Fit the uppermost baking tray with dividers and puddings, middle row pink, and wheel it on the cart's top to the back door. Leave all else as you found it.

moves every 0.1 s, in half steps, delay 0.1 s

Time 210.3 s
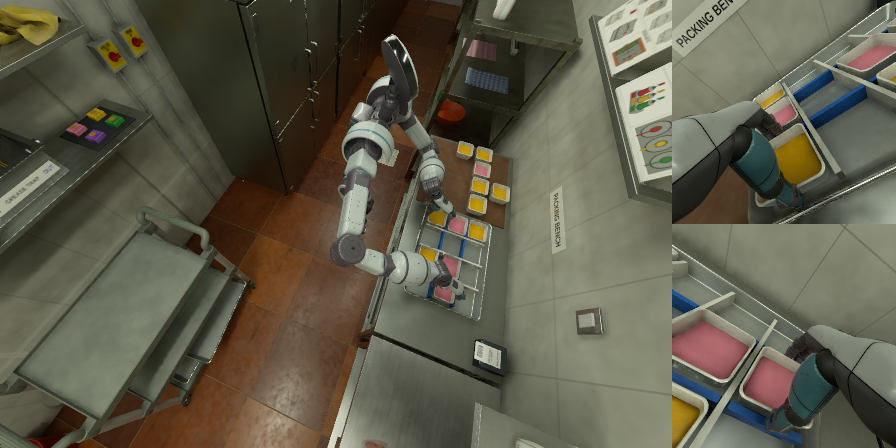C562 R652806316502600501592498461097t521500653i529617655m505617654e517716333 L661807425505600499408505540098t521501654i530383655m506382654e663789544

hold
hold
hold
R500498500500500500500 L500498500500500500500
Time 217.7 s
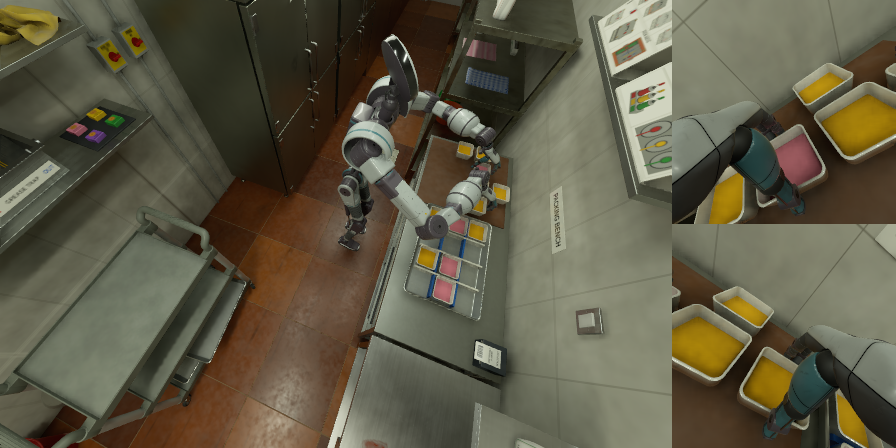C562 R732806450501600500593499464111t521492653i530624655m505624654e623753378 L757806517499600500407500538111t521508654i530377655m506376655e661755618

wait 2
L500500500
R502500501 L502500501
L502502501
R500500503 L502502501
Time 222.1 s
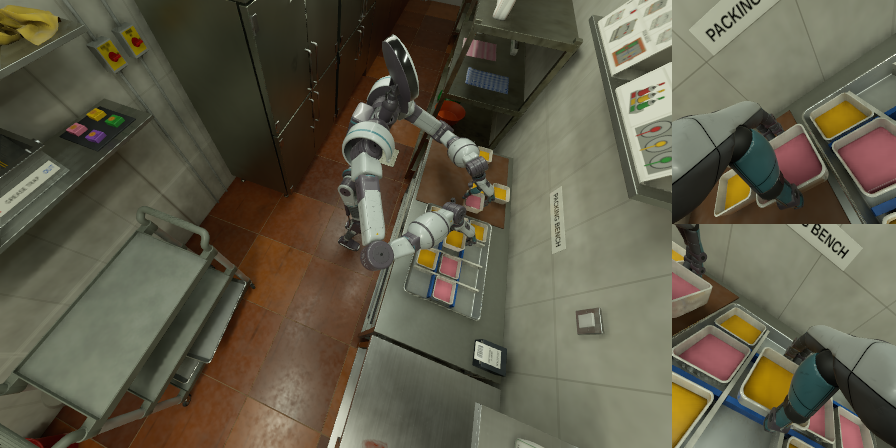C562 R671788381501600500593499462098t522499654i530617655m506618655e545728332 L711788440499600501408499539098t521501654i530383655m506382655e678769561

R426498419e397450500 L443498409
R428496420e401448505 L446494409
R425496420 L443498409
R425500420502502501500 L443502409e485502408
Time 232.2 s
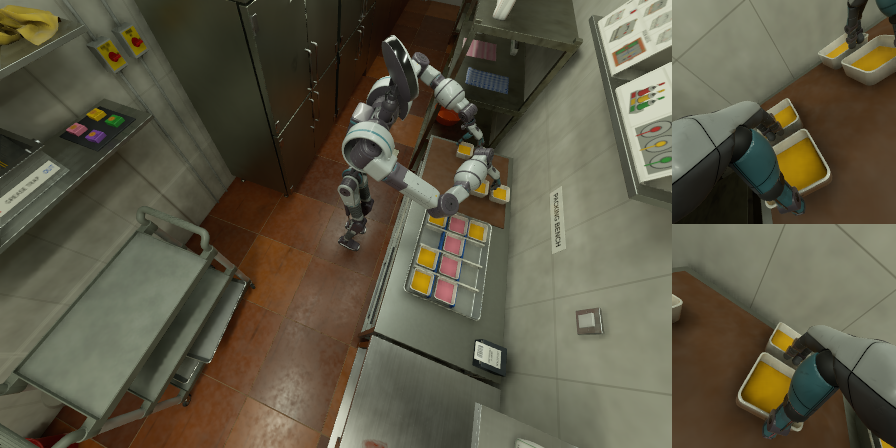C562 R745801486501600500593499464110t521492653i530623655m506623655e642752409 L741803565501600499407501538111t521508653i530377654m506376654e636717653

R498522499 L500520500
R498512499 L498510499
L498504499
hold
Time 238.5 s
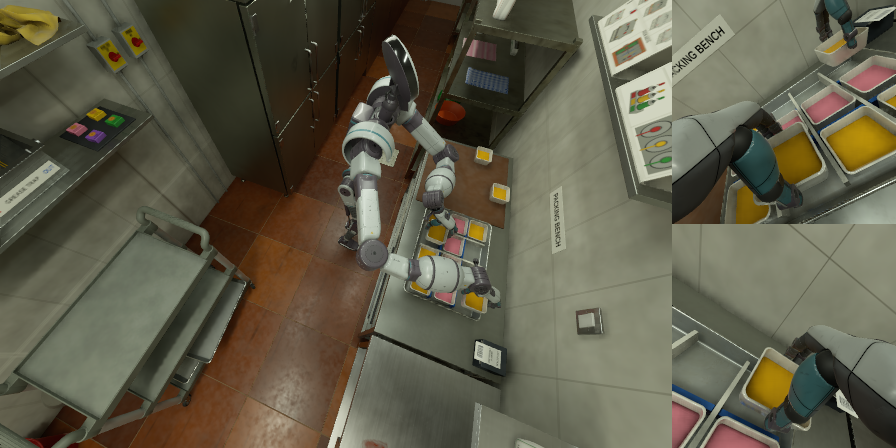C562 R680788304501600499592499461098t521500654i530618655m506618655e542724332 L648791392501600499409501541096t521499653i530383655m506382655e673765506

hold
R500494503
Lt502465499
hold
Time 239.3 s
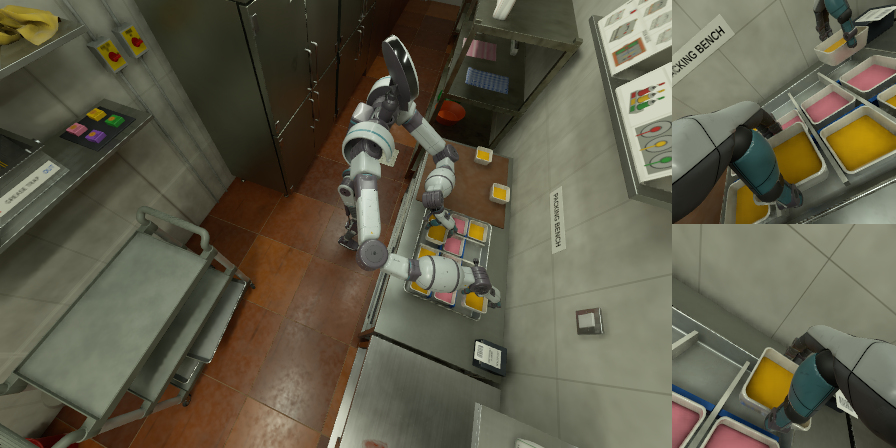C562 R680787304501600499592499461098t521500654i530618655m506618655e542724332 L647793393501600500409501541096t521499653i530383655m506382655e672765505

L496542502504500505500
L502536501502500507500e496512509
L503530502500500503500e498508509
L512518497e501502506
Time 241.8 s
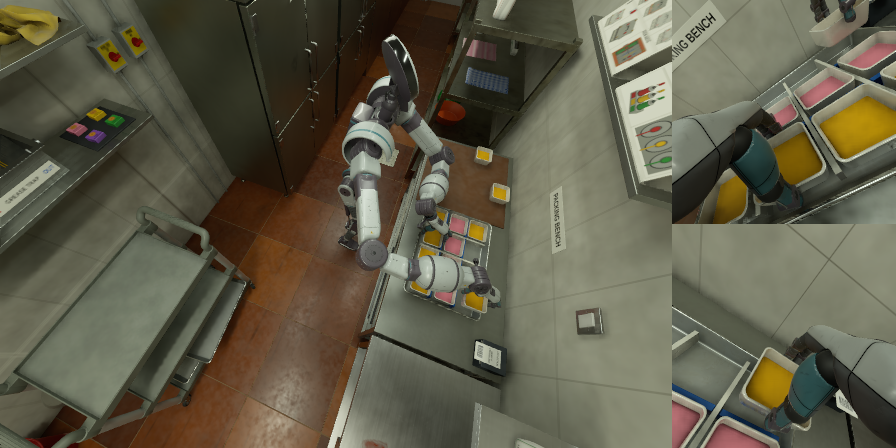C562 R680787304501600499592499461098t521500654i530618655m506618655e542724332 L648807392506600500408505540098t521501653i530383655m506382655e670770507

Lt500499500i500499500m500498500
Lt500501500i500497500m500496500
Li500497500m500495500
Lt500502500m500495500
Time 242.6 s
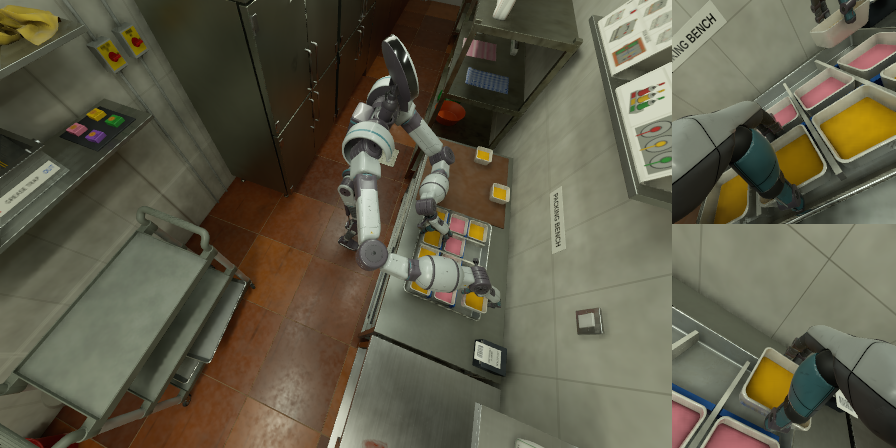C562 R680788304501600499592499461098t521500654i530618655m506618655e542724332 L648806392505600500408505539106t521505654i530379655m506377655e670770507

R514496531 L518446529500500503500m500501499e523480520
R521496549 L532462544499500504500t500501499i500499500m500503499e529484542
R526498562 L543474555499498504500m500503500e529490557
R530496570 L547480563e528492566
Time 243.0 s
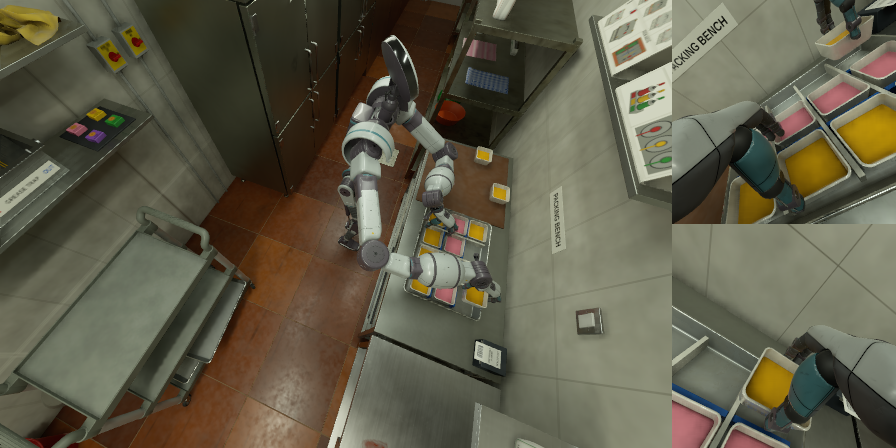C562 R683788312501600499592499461098t521500654i530618655m506618655e544725332 L653796399502600500408502539107t521505653i530379655m506377654e674767512

R533500575 L551488569500498503500e526494575
R532502577 L554494571e524494584
R534508581 L554496571e522492587
R532510577 L550496566e517492581
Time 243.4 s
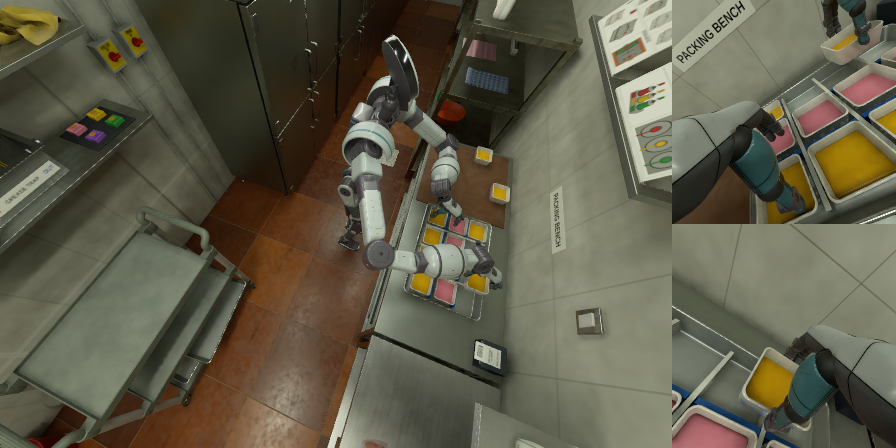C562 R690788328501600499592499461098t521500654i530618655m506618655e549728333 L664794414501600500408501538107t521506653i530378655m506378655e680765528

R519508547 L530500543e510496550
R506500515 L509500514e504498518
L500498497500500500500e500498500
Le501498498
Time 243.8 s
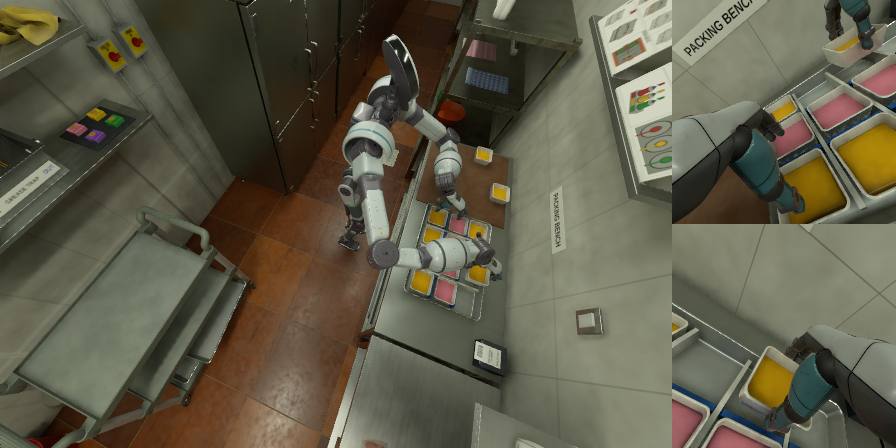C562 R694790337501600499592499461097t522500654i530617655m506618655e554730334 L670794422501600500408501538107t521506653i530378655m506378655e682764540

hold
R500498503
L500498503
hold
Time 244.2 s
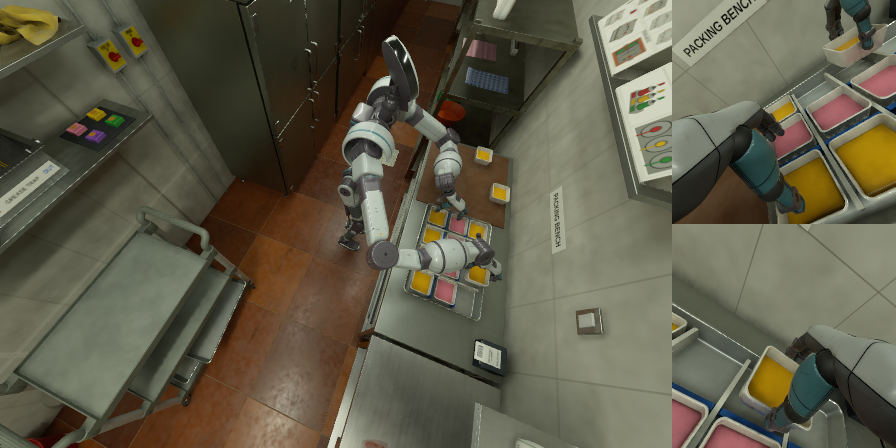C562 R694790337501600499592499462097t522500654i530617655m506618655e554730334 L670794421501600500408501538107t521506653i530378655m506378655e682764540

hold
L498500499
R498498499 L498500499
R498498499 L500502497
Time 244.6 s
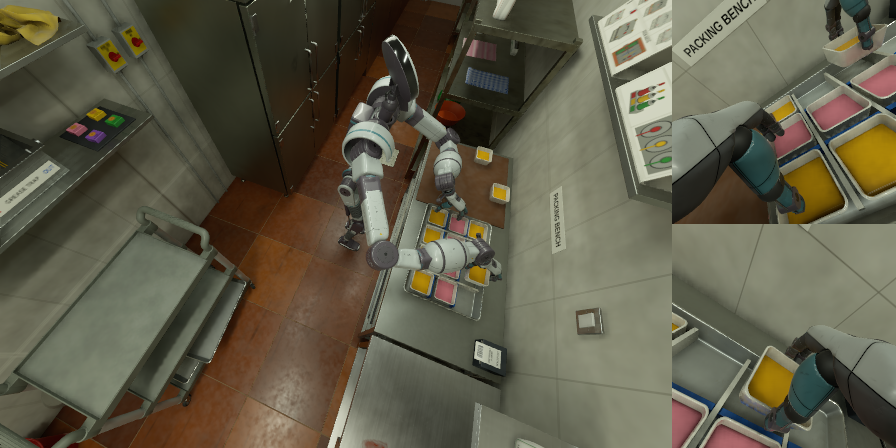C562 R694790337501600499592499462097t522500654i530617655m506618655e554730334 L670794421501600500408501538107t521506653i530378655m506378655e682764540

hold
hold
hold
R508514503494500501500 L499498502
R514532508489502502500
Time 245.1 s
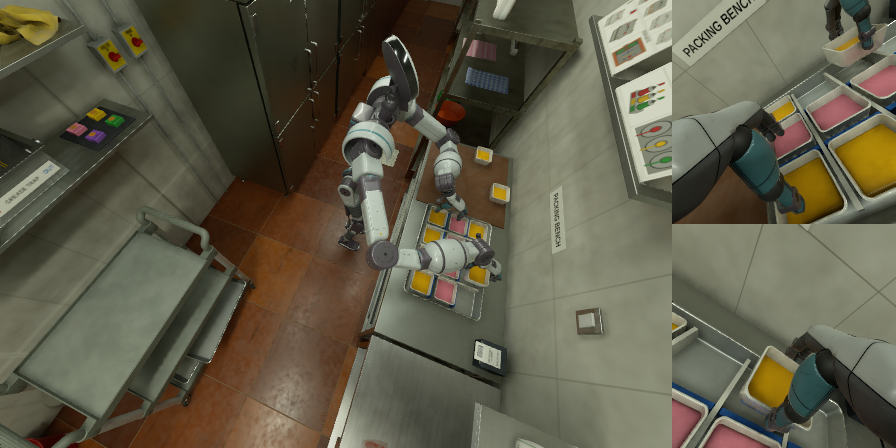C562 R693791337501600499592499462097t522500654i530617655m506618655e554730334 L670794421501600500408501538107t521506653i530378655m506378655e682764539

R512544511488502499500
R504540505492500494500
R499536502
R494532501500500497500
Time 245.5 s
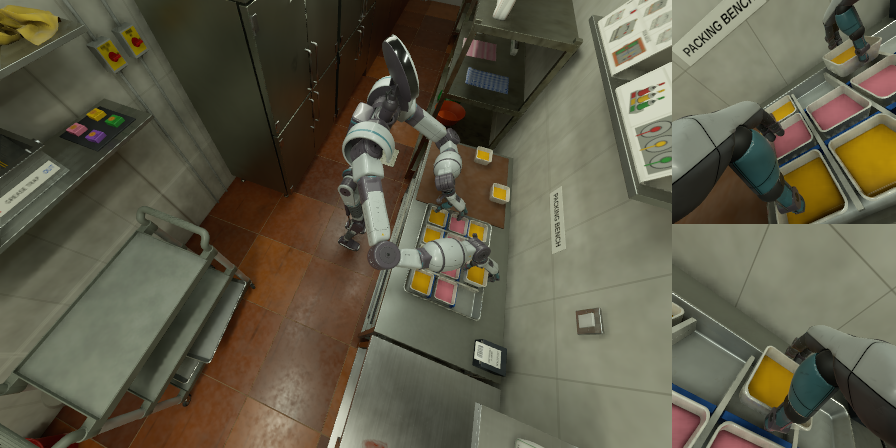C562 R696799338502600493592495461097t522500654i530617655m506618655e556734335 L670794421501600500408501538107t521506653i530378655m506378655e682764539

R488518506
R481510508500500500500
R488510506502500507500
R496516502504500511500
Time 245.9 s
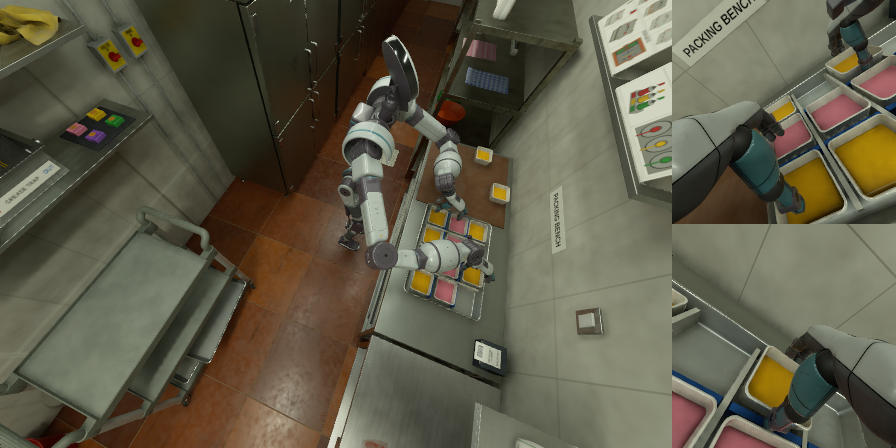C562 R694804338503600492592494461097t522500654i530617655m506618655e554736335 L670794421501600500408501538107t521506653i530378655m506378655e682764539

R501510498504500508500
hold
hold
R500500500
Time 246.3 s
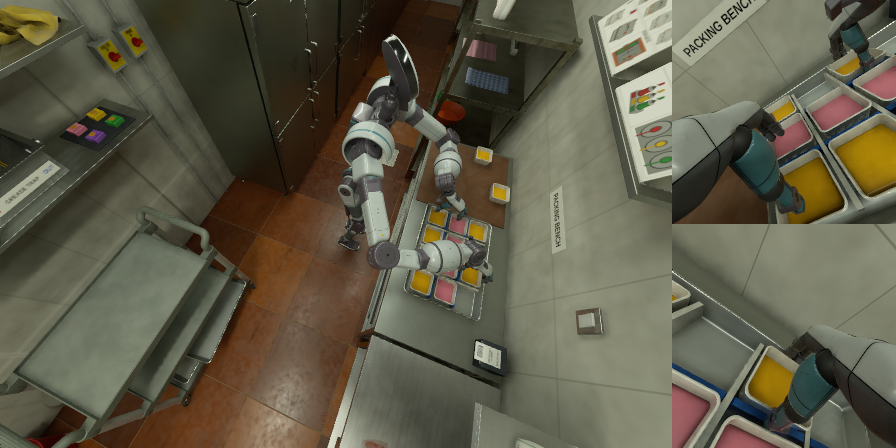C562 R693807339497600495592501461097t521500654i530617655m506618655e556737336 L670794421501600500408501538107t521506653i530378655m506378655e682764539

R500498500500500500500
hold
hold
hold
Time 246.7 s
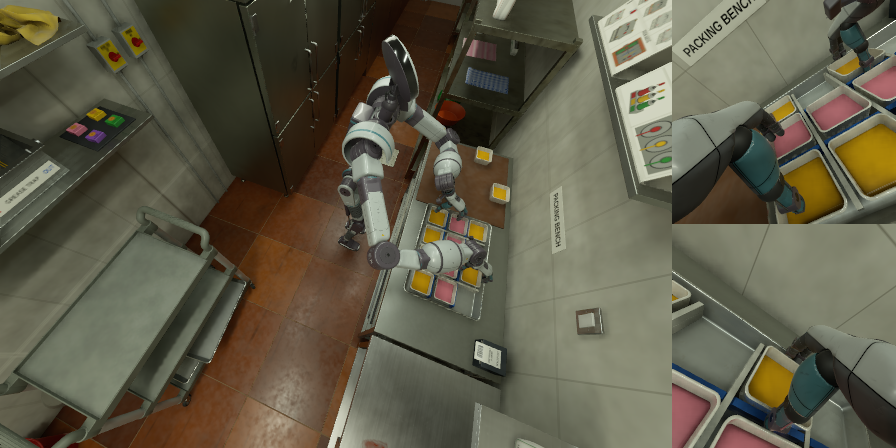C562 R693807339497600496592501461097t521500654i530617655m506618655e557737336 L670794421501600500408501538107t521506653i530378655m506378655e682764539

hold
R500498500500500500500
hold
hold
hold
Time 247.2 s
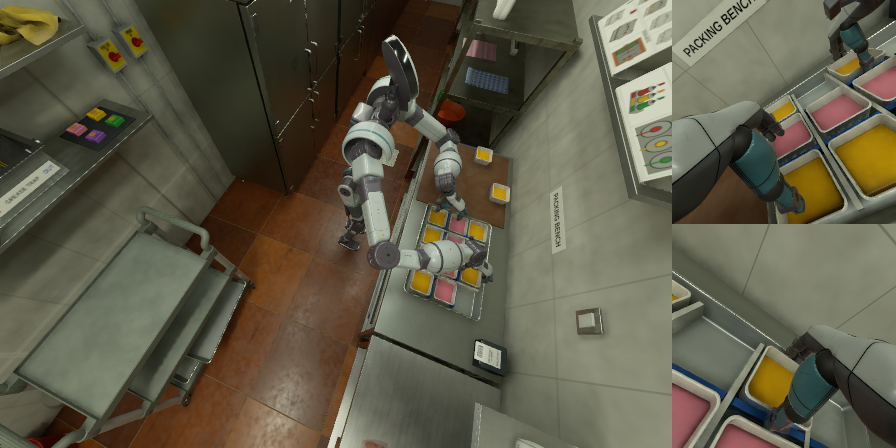C562 R693807339496600496592502461097t521500654i530617655m506618655e557737336 L670794421501600500408501538107t521506653i530378655m506378655e682764539

R500500500t501524501i499484502m500491500
Rt500508501i500495501m500497500
Rt500499500i500501500m500501500
hold
Rt500499500m500501500
Ri500500501m500502500
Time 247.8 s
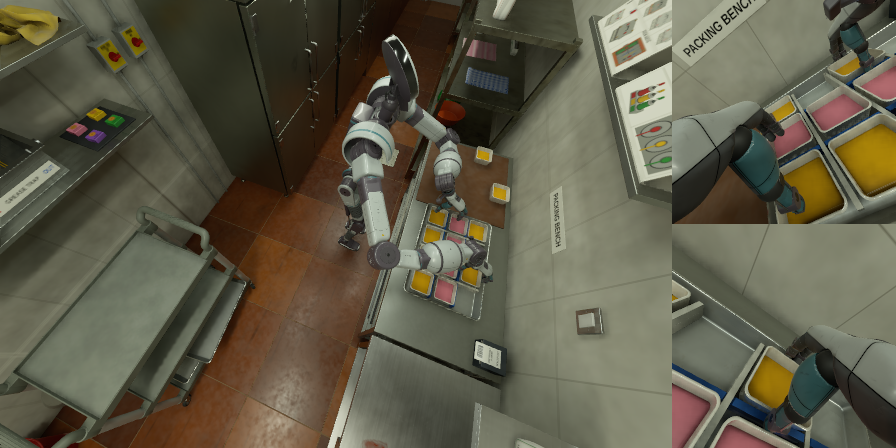C562 R693807339496600496592502461100t521498654i530619655m506618655e557737336 L670794421501600500408501538107t521506653i530378655m506378655e682764539

R500494503t500499500 L502500501
R506466509497500498500m500503500 L507500508
R514436521i500499500 L515500519
R527436541501500498500 L530498543
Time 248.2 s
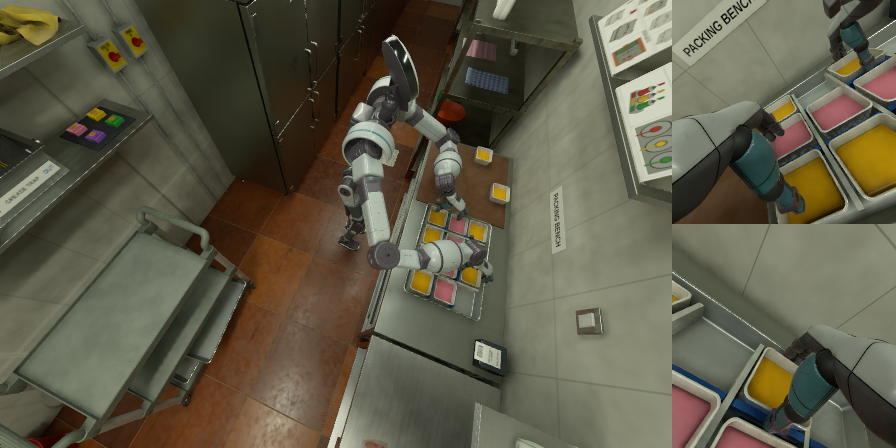C562 R693805339497600495592501461103t521497654i530620656m506621655e557736335 L670794421501600500408501538107t521506653i530378655m506378655e682764540

R535460559t500499500i500501499 L544502561
R546482575t500498500i500502499e553508513 L557502574e508484589
R554492581500498500500e562512517 L565500580e508476599
R556496585e569518522 L567498584e501476604
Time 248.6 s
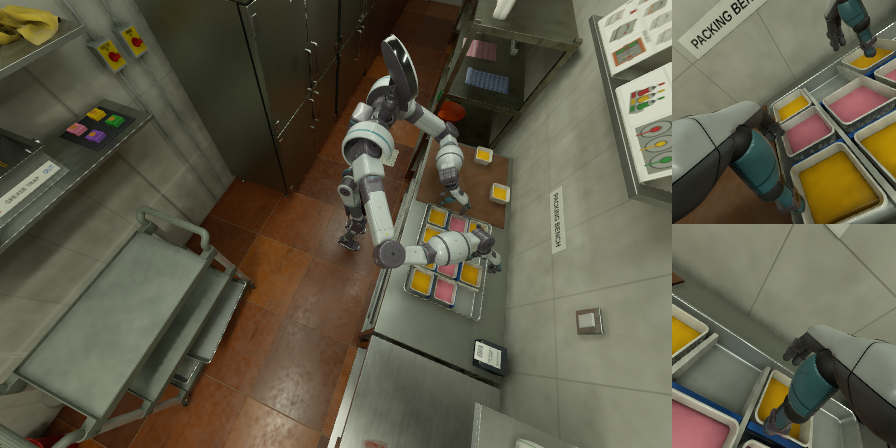C562 R700795351498600495592500461104t521496654i530620655m506621655e565736337 L679794433501600500408501538107t521506653i530378655m506378655e683763555

R555500587i500501500e571522526 L565502587e496478605
R555498590501500498500e571520529 L566500588e491474604
R556498588t500499500e570518533 L566498588e487470600
R556500588e572516537 L566500588e482468597
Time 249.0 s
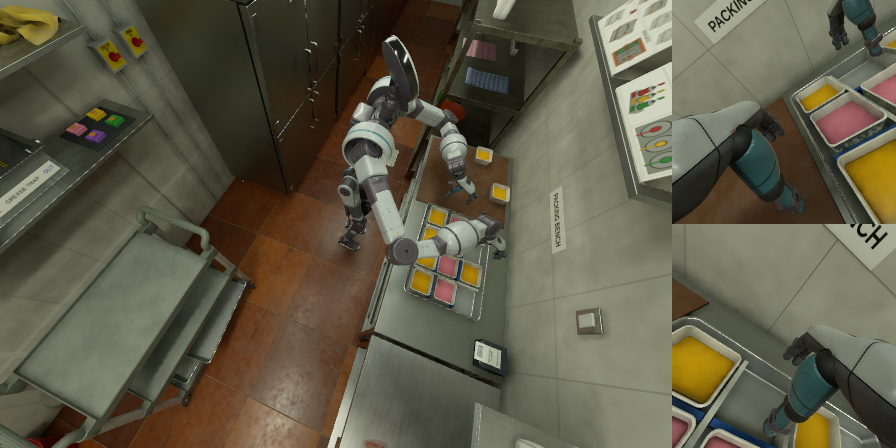C562 R712794370498600496592500461106t521495654i530622655m506621655e580740342 L694794452501600500408501538107t521506653i530378655m506378655e682757577

R555502587e573516540 L567502586e479468594
R553502588501500498500e571516542 L567502586e476468587
R556498588e571514546 L565500587e474466583
R556496588e571510549 L565498587e471464578
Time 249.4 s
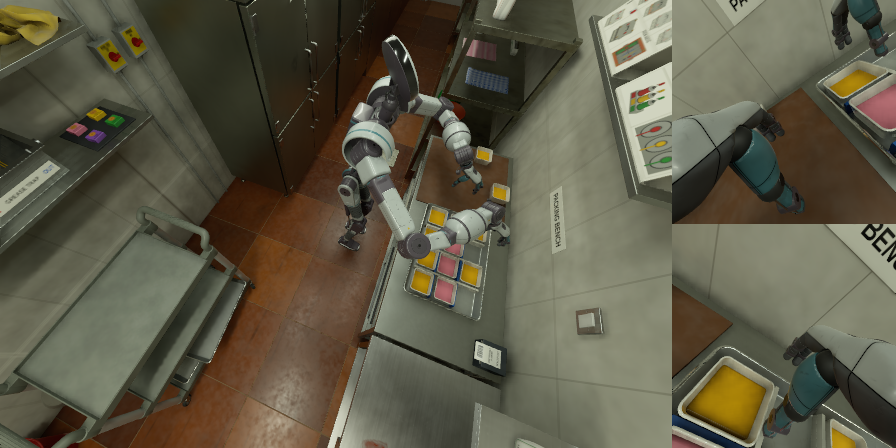C562 R724795389499600497592500461107t521494654i530622655m506621655e596744351 L708795471501600500408501538107t521506653i530378655m506378655e678750598

R555498587e570508553 L566500588e469464574
R553502588501498498500e568510556 L566502588
R555502590e566508558 L567498586499500502500
R555500587e567504561 L567498586
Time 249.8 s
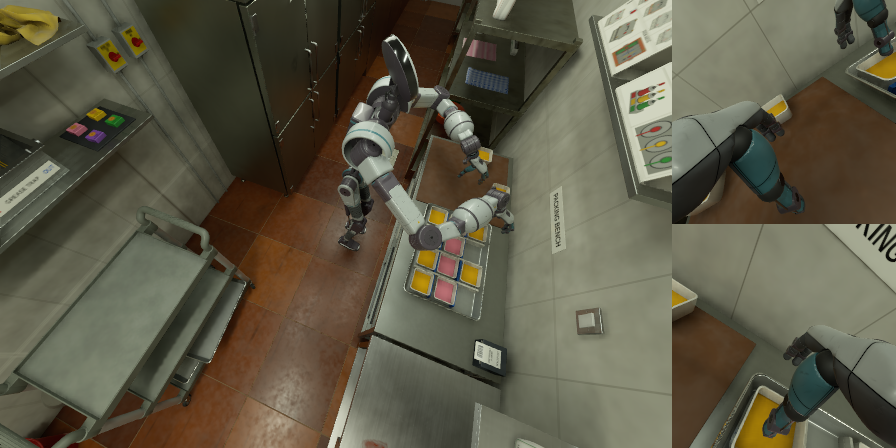C562 R736794409499600498592500462107t521494654i530622655m506621655e611746363 L723795490501600500408501538107t521506653i530378655m506378655e671742614

R555500587e566502565 L566500588
R555498587e564500568 L566498588
R555498590501500498500e561500572 L567498586
R555500587e557498574 L566500585
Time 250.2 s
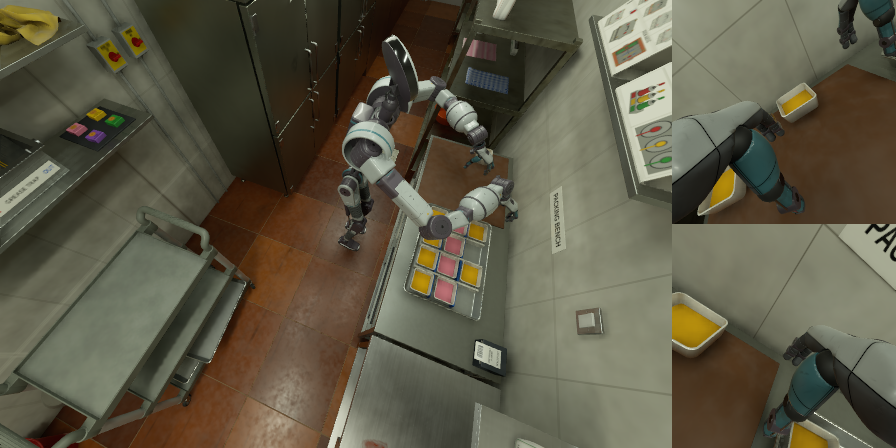C562 R748794428499600498592500462107t521494654i530622655m506621655e626746377 L738795509500600499408501538107t521506653i530378655m506378655e665735626

R555500587e555496577 L565500587
R556498588500500497500e552492580 L566498588
R555500590e550492586 L565500587
R555504587500500497500e546492588 L565504587
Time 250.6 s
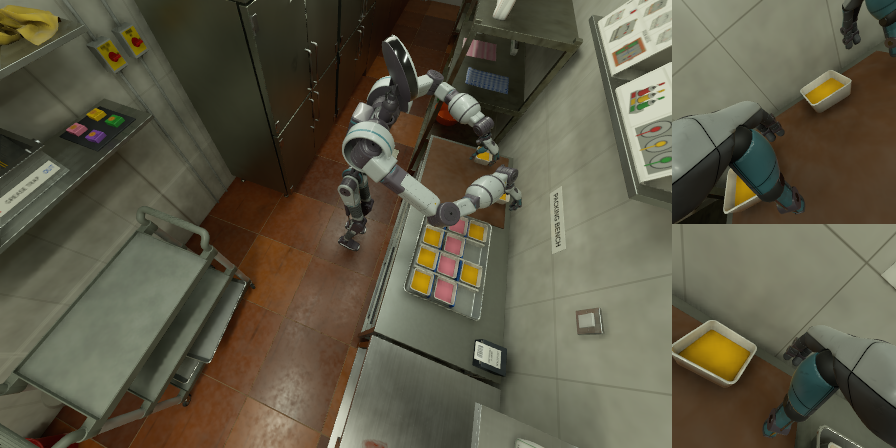C562 R760794447500600499592500462107t521494654i530622655m506621655e639745395 L752795528500600499408501538107t521506653i530378655m506378655e660730633

R555504587e543488593 L566506585500500500500
R555512587501498498500e541484599 L564514584
R551516582e538468592 L559518578
R532512550500500497500e524474554 L536516548
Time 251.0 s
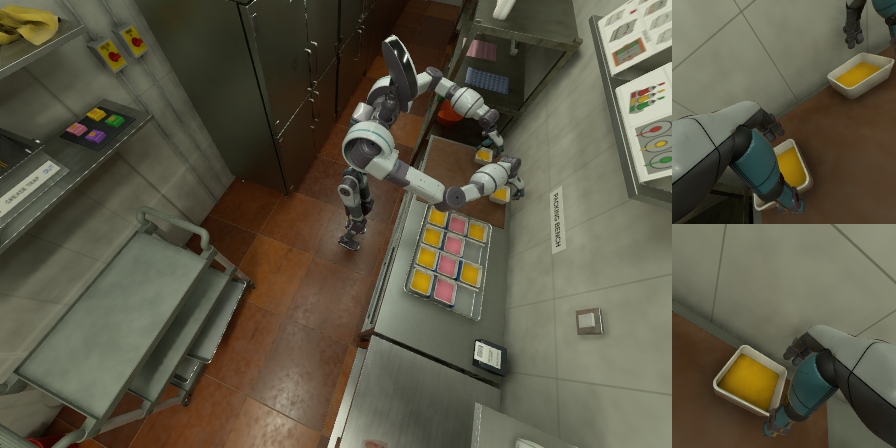C562 R772795467500600499593500462107t521494654i530622655m506621655e649742416 L767796546500600499408501538107t521506653i530378655m506378655e658727635

R511502516e509490514 L511506516
hold
L498494493
hold
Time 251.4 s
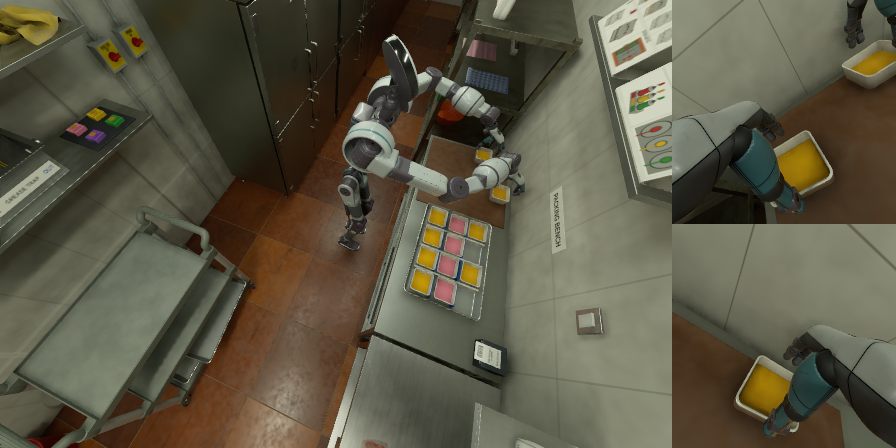C562 R776797474501600499593499462107t521494654i530622655m506621655e652738423 L772799553500600499408501538107t521506653i530378655m506378655e658728635

hold
hold
hold
hold
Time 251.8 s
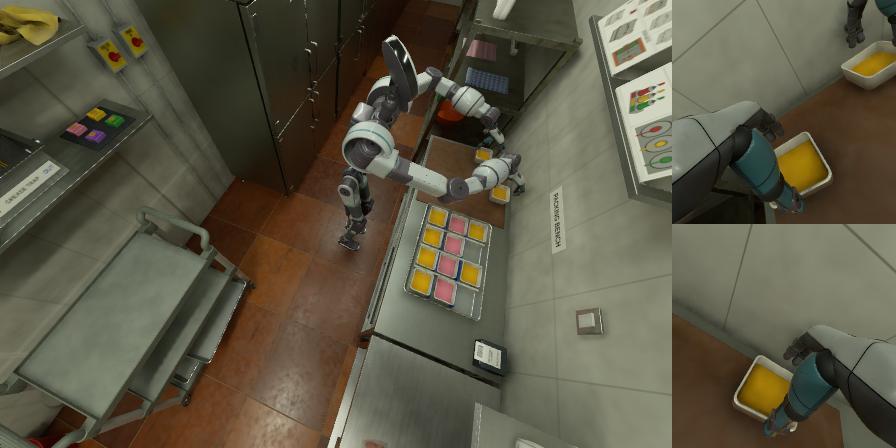C562 R776797473501600499593499462107t521494654i530622655m506621655e652739423 L771799553501600499408501538107t521506653i530378655m506378655e658728635

hold
hold
R501500498 L500498500
hold
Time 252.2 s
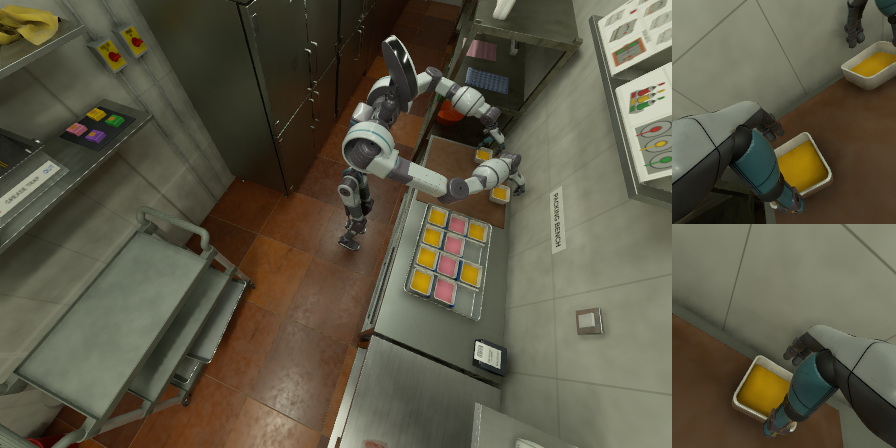C562 R776797473501600499593499462107t521494654i530622655m506621655e652739423 L771798552501600499408501538107t521506653i530378655m506378655e658728635

hold
R500500500
hold
R500508503t500498500i500502500m500502500e502496501 L500506500t500502500i500498500m500498500
R502520504500498500500e503488500 L502518501
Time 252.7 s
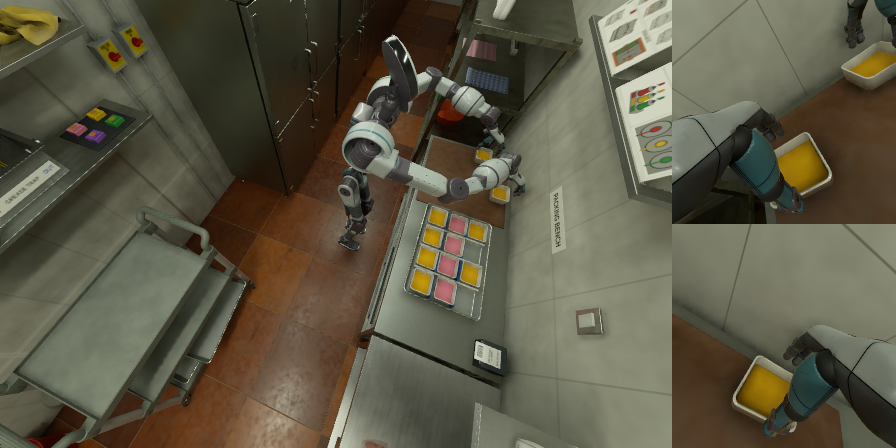C562 R776797473501600499593499462107t521494654i530622655m506621655e652738423 L771798552501600499408501538107t521506653i530378655m506378655e658728635

R502526504e503484500 L502528501
R502528501e503484500 L502528501
R500526500e502490501 L500526500
R498524499e500502503 L500524500
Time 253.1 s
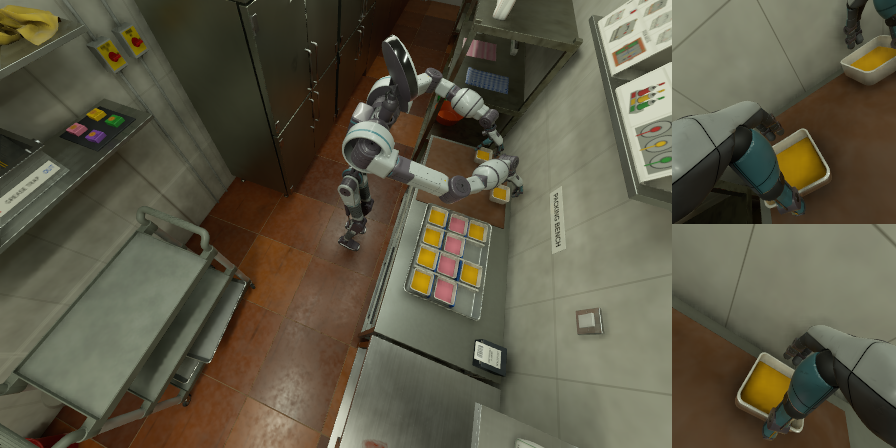C562 R777802474501600499593499463111t521492654i530624655m506623655e653736423 L772803553501600499408501538111t521508653i530376655m506376655e658729635

R500514500 L500516500
R500508500 L500508500
hold
hold
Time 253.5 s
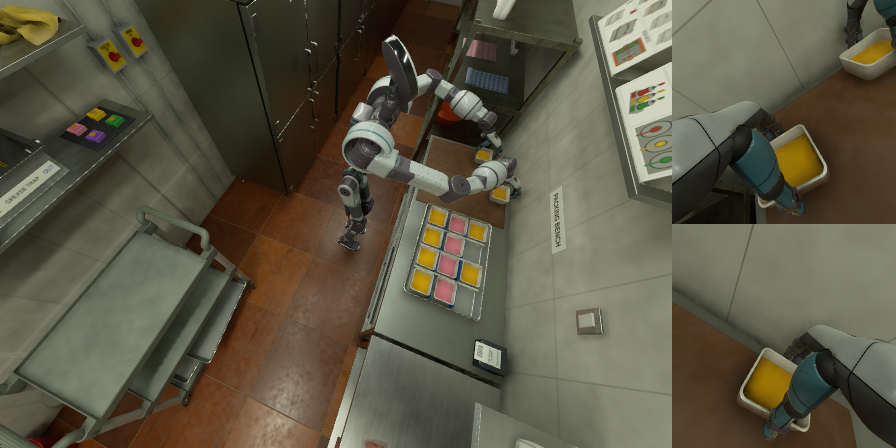C562 R777806473501600499593499463111t521492654i530624655m506623655e653736424 L772807552501600499408501538111t521508653i530376655m506376655e658730634

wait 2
R499500502 L500500503
R500500503
L500500503
hold
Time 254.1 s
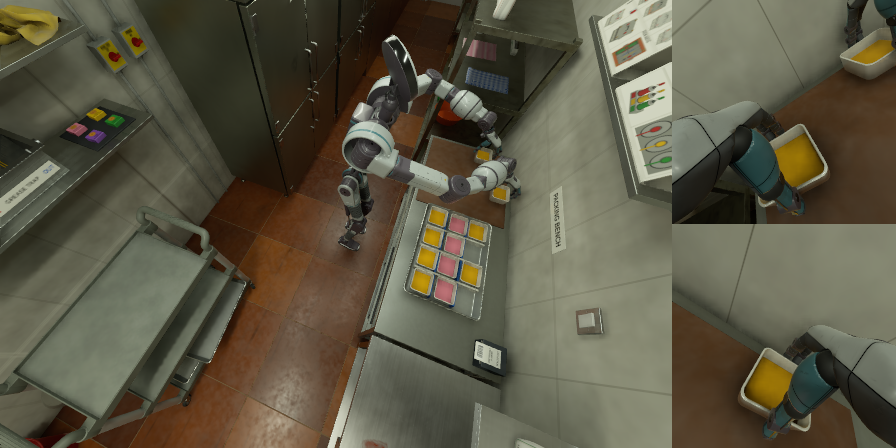C562 R777806474501600499593499463111t521492654i530624655m506623655e653736424 L772807553501600499408501538111t521508653i530376655m506376655e658730634

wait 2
Rt500502500i500497500m500498500 Lt501495500i500504500m500503500
Rt500503500i500495500m500496500 Lt501493500i500505500m500505500
Rt500503500 Li500505500
Rt500503500i500496500m500496500 Lt500497500i500501500m500505500
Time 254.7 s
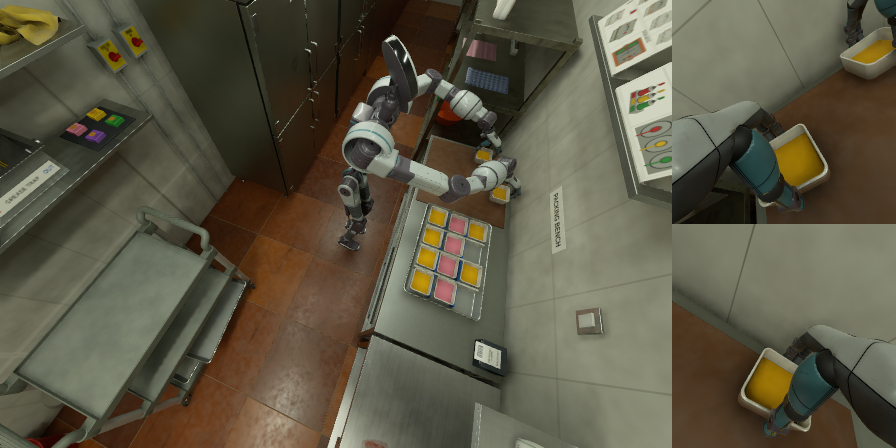C562 R777806474501600499593499463105t521494654i530620655m506620655e653736424 L772807553501600499408501538103t521503653i530380655m506380655e658730634

Rt500503500i500495500m500496500 Lt500497501i500501500m501500500
Rt500499500i499500500m500496500 L500500500t500484502i500509501m500504500
Rt500505501i500497501m500499500 Lt501471501i500517502m500508500
Rt500519502i500489501m500496499 Lt501462499i500523502m500512500
Rt501533501i500480501m500491499
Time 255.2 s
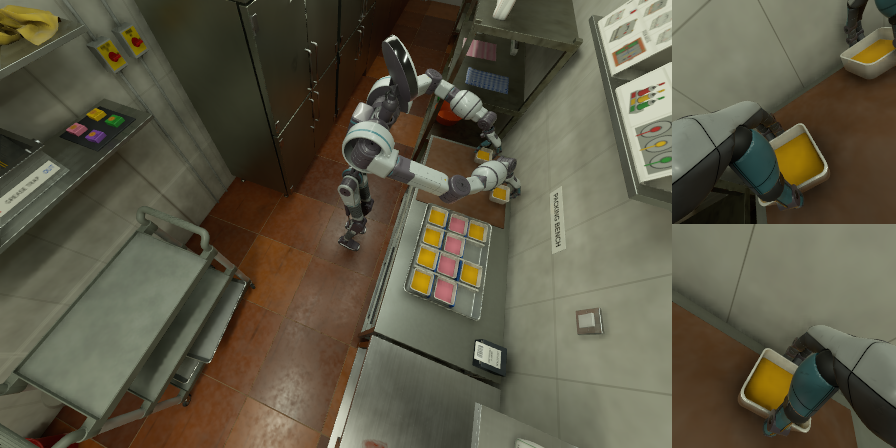C562 R777806474501600499593499463102t521495654i530618655m506618655e653736424 L772807553501600499408501538099t522500653i530382655m506381654e658730634

Rt501535501i499478501m500489500 Li499524501m500513500
Rt501534500i499477501m500488500
hold
R500484500 L500484500
R500456500 L500456500
R498432496 L499430494500500500500
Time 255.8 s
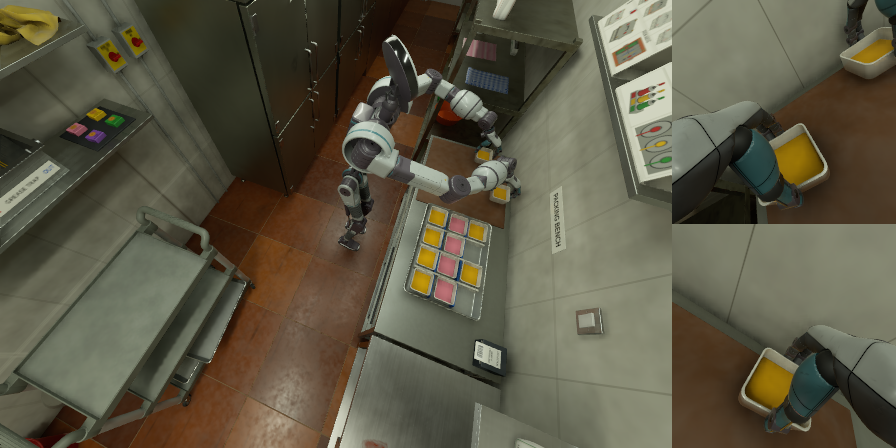C562 R777804474501600499593499463098t521499654i530617655m505617655e653736424 L772805553500600499408501538098t521500654i530382655m506381655e658730634

R491420488e501460473 L491418486
R481432475e495466456 L485428471
R476444459e489476442 L481442455
R468464443e479488429 L478462436
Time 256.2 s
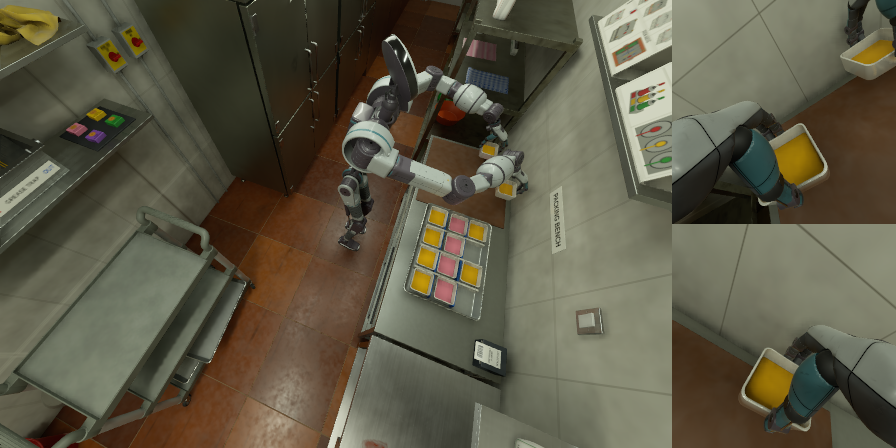C562 R774789470502600499593498463098t521499654i530617655m505618655e653729417 L770789549501600499408501538098t521500654i530382655m506381655e658726635

R460478427e469494416 L473476419
R453488414e460498407 L467488407
R445498408e453504404 L462498401
R443502406e447504407 L460500397
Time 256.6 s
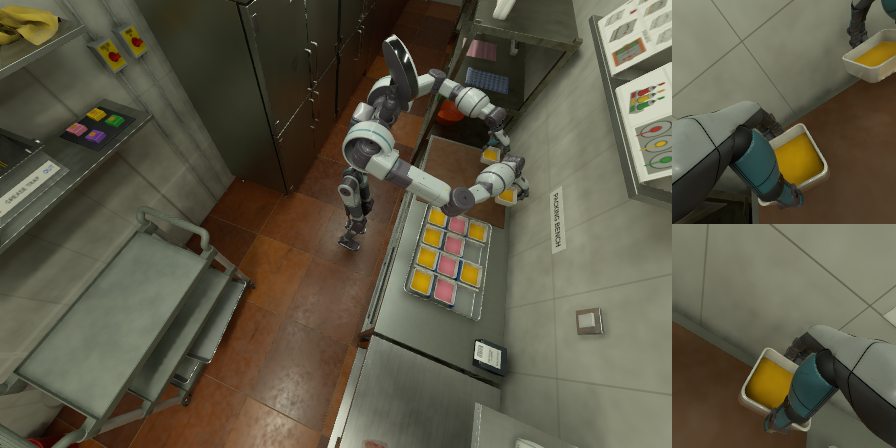C562 R766785454502600499593498463098t521499654i530617655m505618655e646727399 L764786531500600499408500538098t521500654i530382655m506381655e663727631

R446500406e445502413 L460500397
R446500406e442502418 L462502398500502500500
R445504408e439502421 L462504398
R445502408e437498424 L463500397
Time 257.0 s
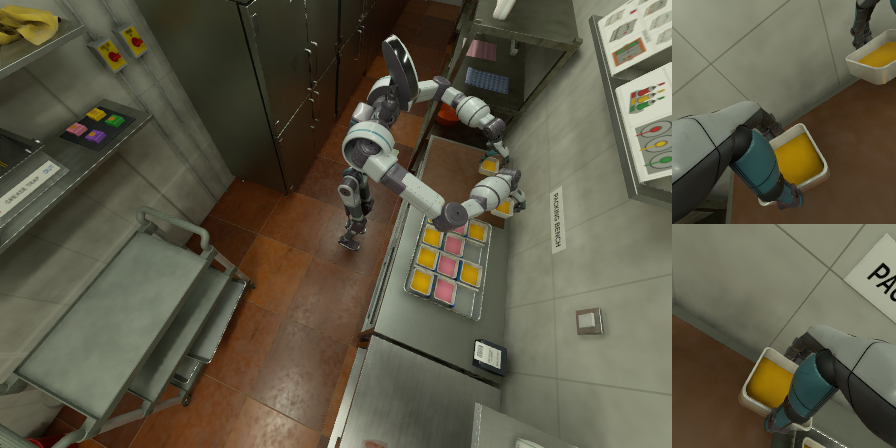C562 R754786434502600499593498463097t521499654i530617655m505617655e634729380 L755787509500600500408500539098t521500654i530382655m506381655e670733621

R446500406e436498429 L462500398
R445502408502502501500e432498434 L460502397
R445502408e432496438 L460502397
R446498406e430494440 L462500398500502497500
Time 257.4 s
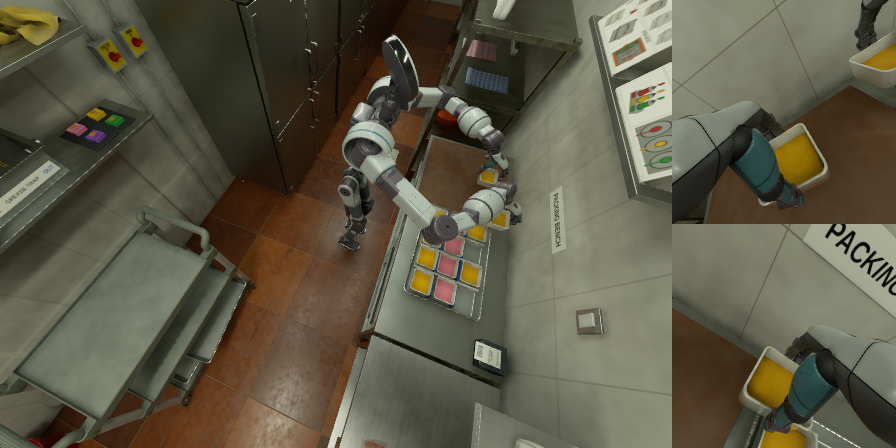C562 R742787413502600499593498463097t521499654i530617655m505617655e620729364 L747787486500600499408500539098t521500654i530382655m506381655e677738607

R445502408e430494444 L462502398
R443502409e429494448 L462502398
R447496407e428490453 L462496398
R446500406e427490457 L460498397
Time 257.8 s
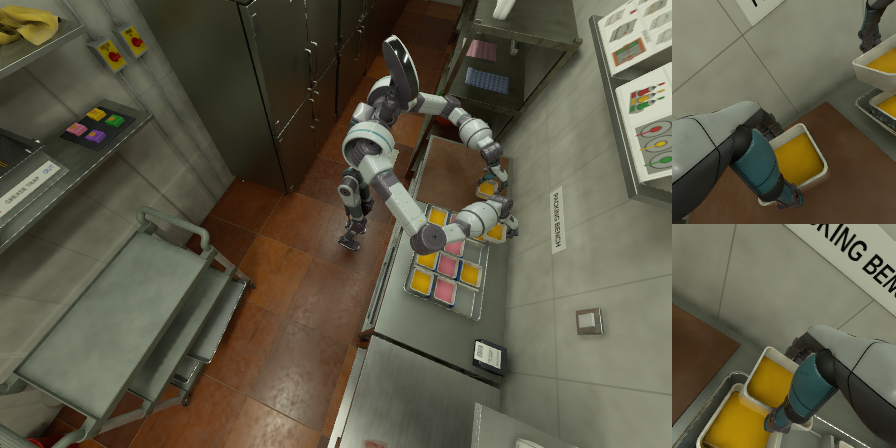C562 R731787393502600499593498462097t521500654i530617655m505617655e604728351 L739788464501600499408501540098t521500654i530382655m506381655e684743590

R443502409e427492460 L460500397
R445494408e428488463 L462496398
R445496408e428488466 L461498400
R446496409e429488471 L462496398
